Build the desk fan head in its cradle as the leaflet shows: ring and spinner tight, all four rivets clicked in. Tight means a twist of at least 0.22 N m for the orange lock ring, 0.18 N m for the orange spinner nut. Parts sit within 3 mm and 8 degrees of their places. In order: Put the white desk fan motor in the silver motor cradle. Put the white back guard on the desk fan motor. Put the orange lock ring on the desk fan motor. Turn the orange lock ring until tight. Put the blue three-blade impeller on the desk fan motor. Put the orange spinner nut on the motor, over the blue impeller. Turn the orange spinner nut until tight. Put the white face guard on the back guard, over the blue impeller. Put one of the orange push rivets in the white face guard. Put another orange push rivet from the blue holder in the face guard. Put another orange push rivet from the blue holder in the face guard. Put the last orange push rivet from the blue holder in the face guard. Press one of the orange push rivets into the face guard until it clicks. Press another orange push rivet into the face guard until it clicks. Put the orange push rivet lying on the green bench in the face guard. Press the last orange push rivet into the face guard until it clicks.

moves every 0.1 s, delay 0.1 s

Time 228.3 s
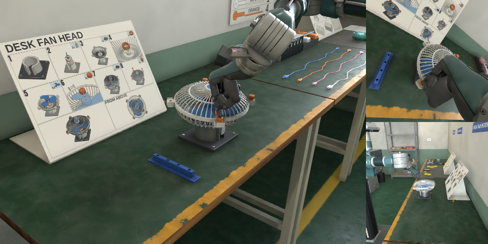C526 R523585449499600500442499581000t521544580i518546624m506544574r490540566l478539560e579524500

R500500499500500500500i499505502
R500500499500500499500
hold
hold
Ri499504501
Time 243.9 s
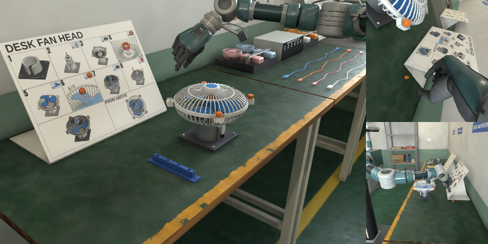C526 R500584536459587529441500419016t515525624i515568626m506544574r490540566l479539560e608543517

R505499502500501500500 B499499506
R506499503500502500500 B499498506
R506499503 B500498507
R507500505501501500500 B500498508
R507500505500502500500 B500498509
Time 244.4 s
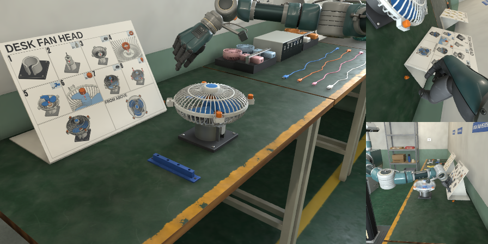C526 R501585537459587529441500419016t515525624i515568626m506544574r490540566l479539560e609543519

R508499504500502500500 B500498510
R509499506500502500500 B500498510
R509499507500502500500 B499498511
R509499506500503500500 B499498511
R510499506 B499498512
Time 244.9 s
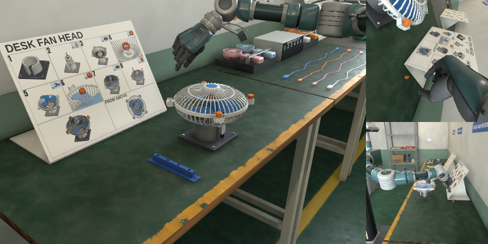C526 R501584536459587529441500419016t515525624i515568626m506544574r490540566l479539560e610543520

R511500508501502500500 B500497513
R511499508500503500500 B500497514
R511499508500503500500e510498503 B499497514
R512499509500503500500e510495504 B499497515
R513498509500503500500e511499503 B499496516
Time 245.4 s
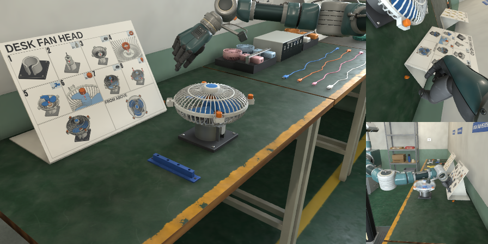C526 R501584536459586529441500419016t515525624i515568626m506544574r490540566l479539560e610542523

R514499510500503500500e511501503 B500496516
R514500510500504500500 B500496517
R514500511500504500500 B499497517
R514500510500503500500 B499497518
R516499511501503500500 B499496518
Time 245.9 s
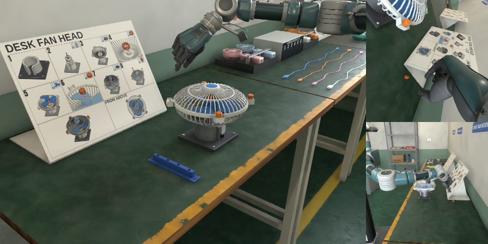C526 R500585536459587529441500419016t515525624i515568626m506544574r490540566l479539560e611542525

R516499512501504500500 B499496519
R516499512500504500500 B499496520
R516499512500504500500 B500496520
R516499512500504500500 B500495521
R517499513500504500500 B499495521
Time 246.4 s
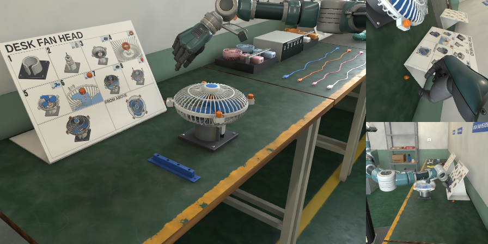C526 R500584536459586529441500419016t515525624i515568626m506544574r490540566l479539560e611542528

R518499513500504500500 B499495521
R519499513500505500500 B499496521
R518500513500505499500e515494504 B499496522
R518500514500504499500 B499495523
R519498515500504500500 B499495524
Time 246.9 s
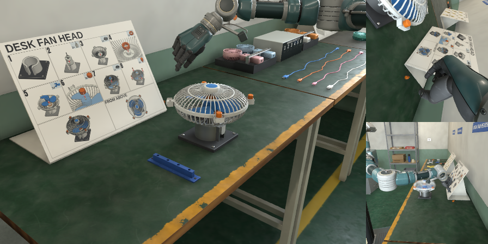C526 R500584536460587529441500419016t515525624i515568626m506544574r490540566l479539560e612540531

R520499515500505500500 B499495523
R519499514500505500500 B499495523
R519499514500505500500 B499495524
R520500515500505500500 B499495525
R521500516500505500500 B499495525
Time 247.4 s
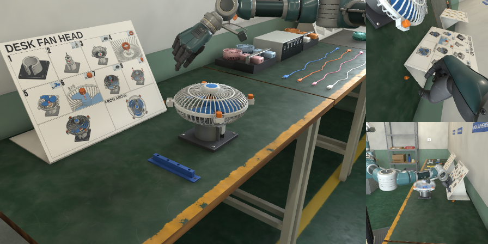C526 R500585536460587529441500419016t515525624i515568626m506544574r490540566l479539560e612539534

R521499515500505500500 B499495524
R520498515501505500500 B499494524
R520499515501505500500 B500494525
R521500516500505500500 B500495526
R520500516500505500500 B499495525
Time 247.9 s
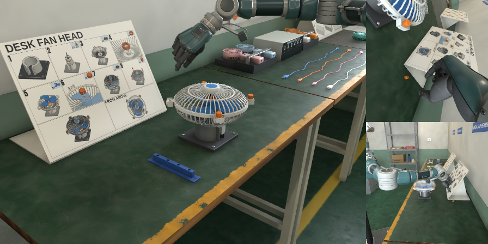C526 R500585536460587530441500419016t515525624i515568626m506544574r490540566l479539560e613536537

R521498516500505500500 B499495525
R522499516500505500500 B499494525
R521500516500505500500 B499494526
R521499516500505500500 B499495526
R521499516500505500500 B499495526
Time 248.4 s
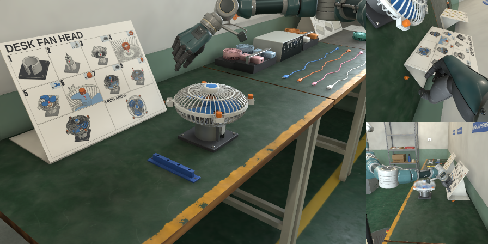C526 R500585536459587530441500419016t515525624i515568626m506544574r490540566l479539560e613533539

R521499515500505500500 B499495525
R521499516500505500500 B499494525
R521499517500505500500 B499494525
R521500516500505500500 B499494526
R521499516500505500500 B499495526
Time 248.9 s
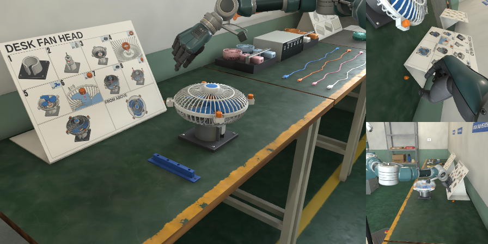C526 R500585536459587529441500419016t515525624i515568626m506544574r490540566l479539560e612529541

R521499515500505500500 B499495525
R521499515500505500500 B499495525
R521499516500505499500 B499495525
R520499516500505500500 B499495524
R520499515500504500500 B499495524
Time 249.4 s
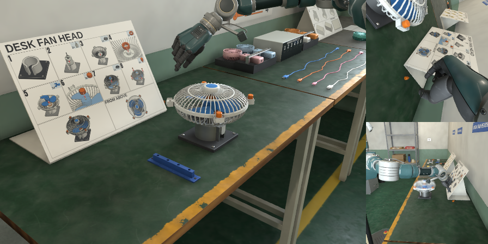C526 R500584536459587529441500419016t515525624i515568626m506544574r490540566l479539560e611524542

R520499515501504500500 B499495524
R520500515501505500500 B499495524
R520500515500505500500 B499495524
R519499515500505500500 B499495523
R519499514500505500500 B499495523
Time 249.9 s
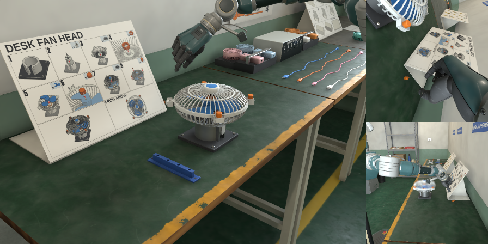C526 R500584536459586530441500419016t515525624i515568626m506544574r490540566l479539560e610519542

R519499514500504500500 B499495522
R518499514500504500500 B499495522
R517499514500504500500 B500495522
R518500513500504499500 B500495522
R517500513500504499500 B499496521
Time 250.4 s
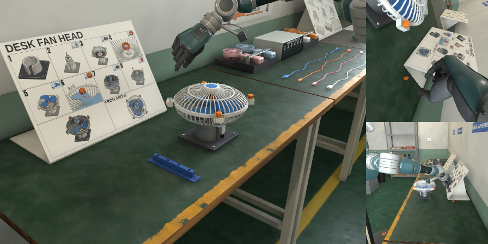C526 R500584535459587529442500419016t515525624i515568626m506544574r490540566l479539560e609516542

R517499513500504500500 B499496520
R517499513500504500500 B499496520
R516499512500504500500 B499496519
R514500511500504500500 B499496519
R515499511500504500500 B500496518
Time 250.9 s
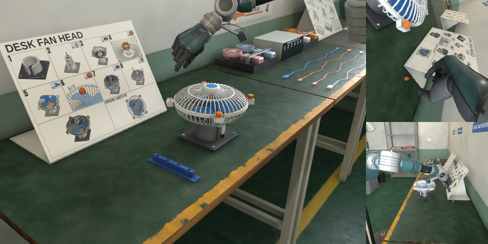C526 R500584535459587529442500419016t515525624i515568626m506544574r490540566l479539560e609514542

R515500511500504500500 B500496518
R514499511501503500500 B499496517
R513499510501503500500 B499496517
R513500510500503500500 B499497516
R512500510500503500500 B499497515
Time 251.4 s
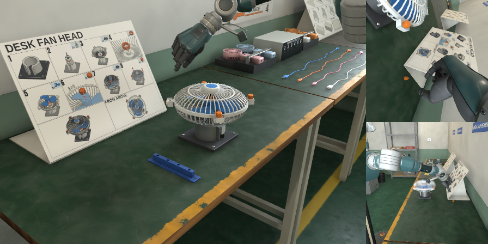C526 R500584535459586529442500419016t515525624i515568626m506544574r490540566l479539560e608513542

R512499509500503500500 B499497515
R512499509500503500500 B500497515
R511500508500503500500 B500497514
R510500507500503500500 B500497513
R509500507500502500500 B499497512
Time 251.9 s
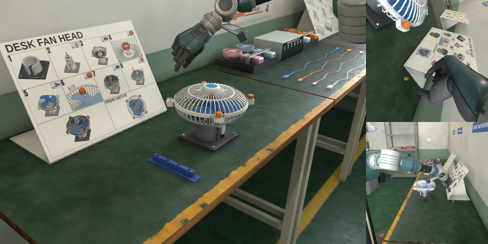C526 R500584535459586529442500419016t515525624i515568626m506544574r490540566l479539560e608513541

R509499507500502499500 B499498511
R509499506500502499500 B500498510
R508499505500502500500 B500498510
R507500505500502500500 B500498510
R507500505500502500500 B499498509
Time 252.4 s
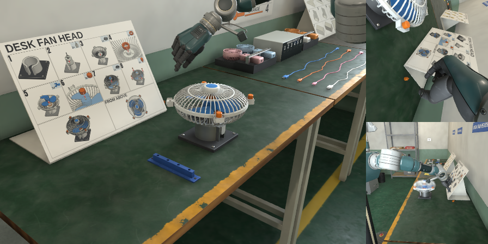C526 R500584535459587529442500419016t515525624i515568626m506544574r490540566l479539560e608513541

R506500504 B499498508
R506499504501501500500 B500498507
R505499504501502500500 B500499506
R504500502 B500499505
R504500501500501500500 B500499505
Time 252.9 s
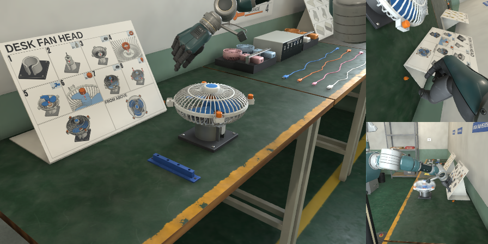C526 R500584535459586530442500419016t515525624i515568626m506544574r490540566l479539560e608513541

R503500502 B500499504
R502500502 B500499503
R502499501500501500500 B500500502
B500500502
R501499499
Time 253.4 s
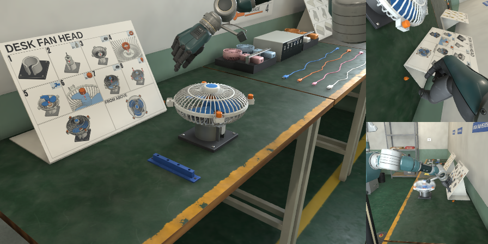C526 R500584535459587529442500419016t515525624i515568626m506544574r490540566l479539560e608513540

hold
hold
hold
R497505499501495503500
R493511499502489506500
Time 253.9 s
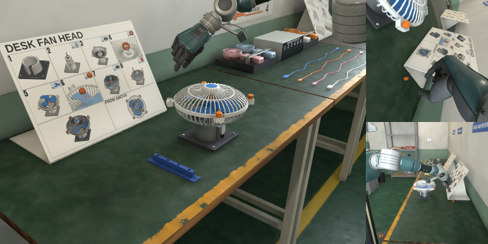C526 R499586535455585528446499416016t515525624i515568626m506544574r490540566l479539560e608515541

R490517500503485508500
R489520500503482509500
R488521500503480510500
R487520500504480511500
R487521500504481511500
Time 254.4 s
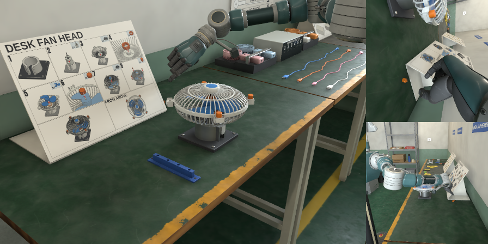C526 R492595535435575515475497403016t515525624i515568626m506544574r490540566l479539560e606541542

R488520500503481510500
R490517500503483509500
R492513499503487507500
R496507499
hold
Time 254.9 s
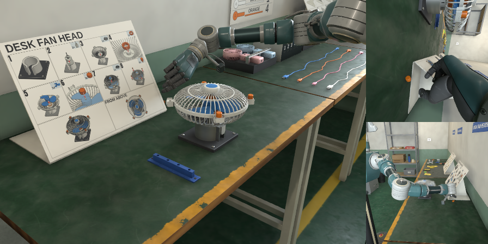C526 R487603535423564499501500400016t515525624i515568626m506544574r490540566l479539560e598554540

R500499499500500500500
hold
R500500499
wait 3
R500500498
hold
hold
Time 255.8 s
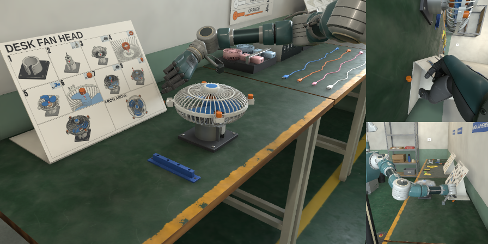C526 R487603535423564499501500400016t515525624i515568626m506544574r490540566l479539560e598554540

hold
R501505499
R501511499
R501514499
R501514499
R501513499
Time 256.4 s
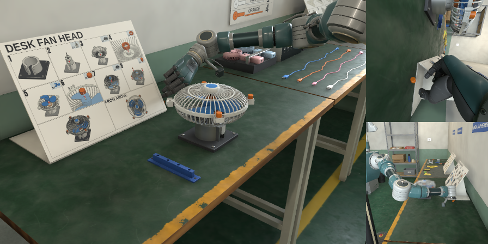C526 R487609535423564499501500400016t515525624i515568626m506544574r490540566l479539560e597557539

R501510499501500500500e495502500
R501505499
hold
hold
hold
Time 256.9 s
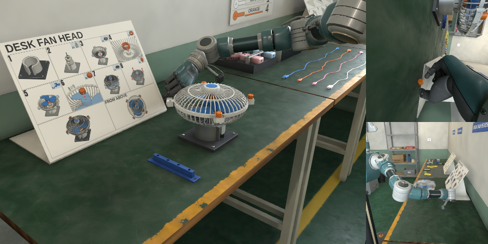C526 R487612535423564500501501400016t515525624i515568626m506544574r490540566l479539560e597557539

hold
R500500499
R500502499
R500504498
R501504498499499500500
R501503499
R500502499
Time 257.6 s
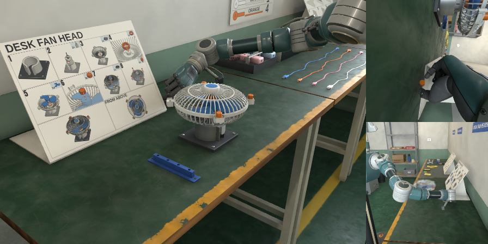C526 R487614535423564498502499400016t515525624i515568626m506544574r490540566l479539560e596559538

R500502499
hold
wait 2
R499499498
R497500497
R497500497
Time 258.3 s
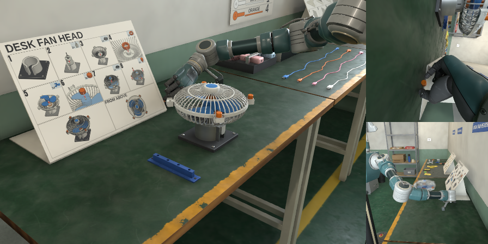C526 R487614534423564498502499400016t515525624i515568626m506544574r490540566l479539560e596559538

hold
R500500499
R500501499
hold
hold
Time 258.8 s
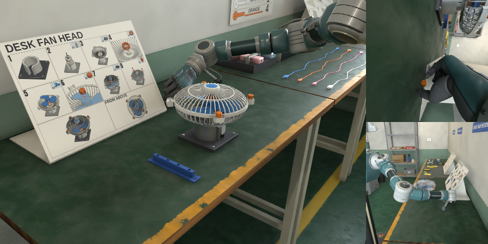C526 R486615534423564498502500400016t514525624i515568626m506544574r490540566l479539560e595559538

Rt500504500i500496500
Rt501506500i501493500
Rt501506500i501492500
Rt501505500i501492499
Rt500505500i501491499
Rt500505500
Rt500505500i501493500
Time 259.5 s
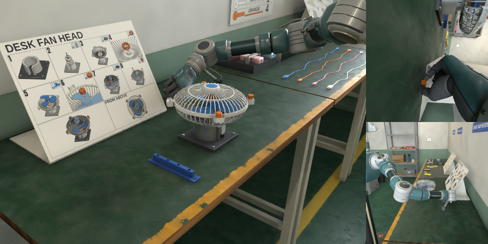C526 R486615534423564498502499400004t515533625i516559626m506544574r490540566l479539560e595559538

Rt501505498i501494498r500500499l500500499
Rt501510496i502489495m500500497r500500497l500500497
Rt502515494i503484493l501500497
Ri503485494m500500497r500500497
Rm500500497r500500497l501501497
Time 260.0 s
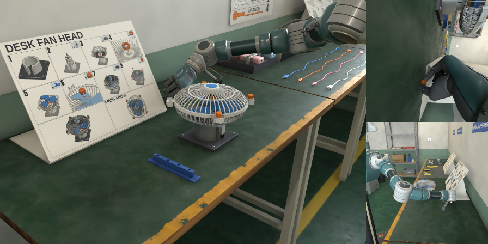C526 R486615534423564498502499400001t515535624i516558626m506544571r490540563l479539557e595559538

Rt501513496m500500497r500500497
R501499500m500500497r500500497l500500498
R501496500m500500497r500500497l500500498
R500493499t501511497i501487496m500500497l500500498
R500491498t501507498i500492497m500500497r500501498l500501498
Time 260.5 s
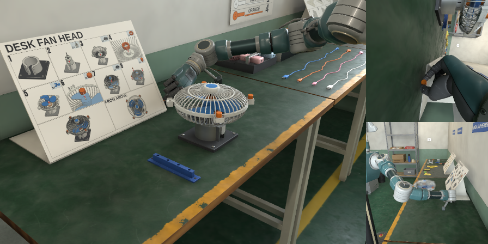C526 R486614534423564498502499400001t515534624i517558625m507544567r491540559l479540553e596559538

R500490498t501506498i501493498m500500497
R500491499m500500499r499502499
R500494499
Rm500500501
hold
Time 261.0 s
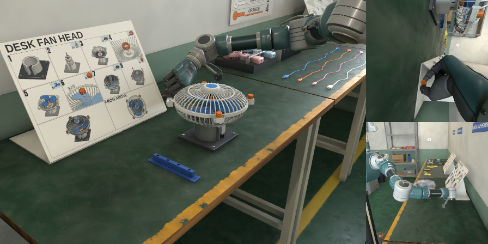C526 R486610534423564498502500400002t515533624i516558626m507544565r490542557l479541552e596557539

hold
R503490497501500497500
R505480495501500494500
R506472492501500490500
R506469488500500487500
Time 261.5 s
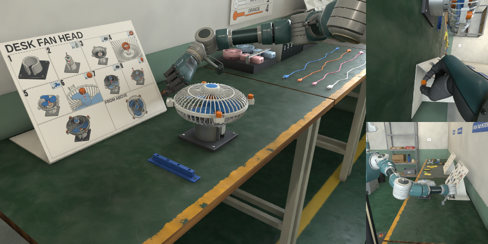C526 R488603533429571499502500400002t515533624i516558626m507544565r490542557l479541552e597550541

R505471484500500485500e488466506
R503475482501500484500
R501478481501499483500
R500480481501499483500
R501480481501500484500
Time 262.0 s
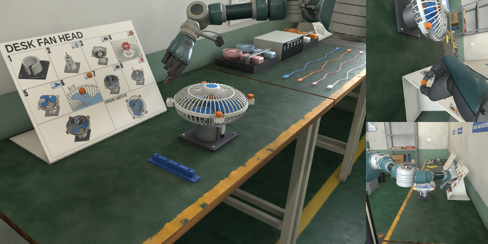C526 R490590524453588500503501400002t515533624i516558626m507544565r490542557l479541552e589534543

R502480481501500484500
R501481481501500484500
R500483480501500484500
R499485478500499483500
R498488477500499483500
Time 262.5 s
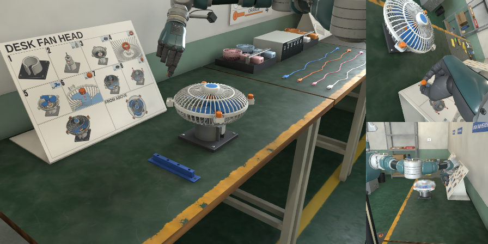C526 R492580513485599500504501400002t515533624i516558626m507544565r490542557l479541552e576528541

R496491476501500484500
R495494475501500484500
R495496473501500484500
R495497473501500484500
R495497473501499484500
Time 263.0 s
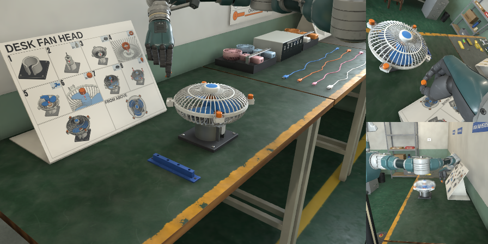C526 R490578501513599502504501400002t515533624i516558626m507544565r490542557l479541552e559528535

R495497474501499484500
R495497474501500484500
R495497473501500484500
R496498473501499484500
R496499473501500484500
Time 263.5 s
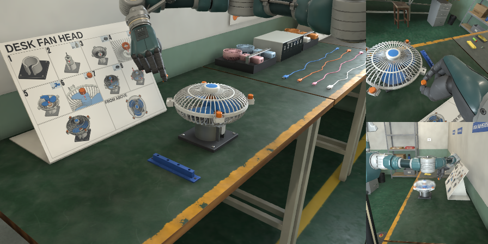C526 R487576485545589503506501400002t515533624i516558626m507544565r490542557l479541552e541531524

R496503473501500484500
R497507473501500485500
R499508477500500488500
R500508483500500491500
R502504491
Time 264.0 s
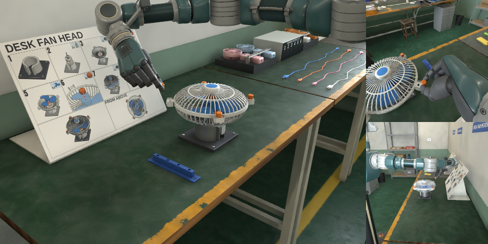C526 R486580473564576504506500400002t515533624i516558626m507544565r490542557l479541552e530535512

R502501497
R502499500500500500500t502507499r500500501l500500501
hold
hold
hold
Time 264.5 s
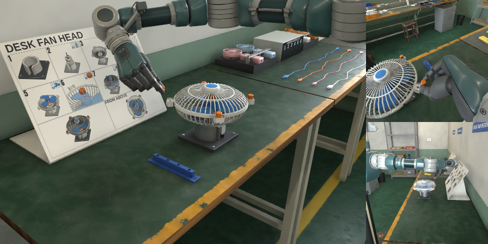C526 R486580473565576504506500400002t516533625i516558626m507544565r490542558l478541553e529535512

hold
R502499500
hold
R502499500
hold
R502499500
hold
R504500500
R508501500
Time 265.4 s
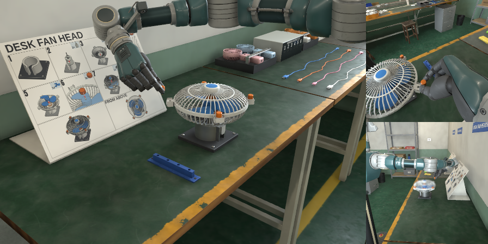C526 R487580474565576504506500400002t516533625i516558626m507544565r490542558l478541553e529535512

R511502501
R512503501
R510504501
R508504500
R505504500t500507498
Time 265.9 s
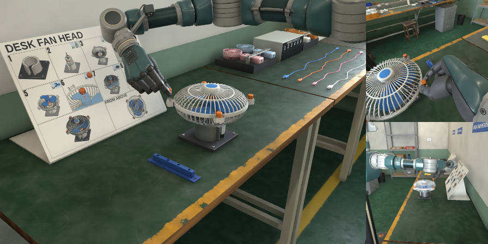C526 R491582474565576504506500400002t516533625i516558626m507544565r490542558l478541553e533535516

R503504500
R502503500
hold
R501500500
hold
hold
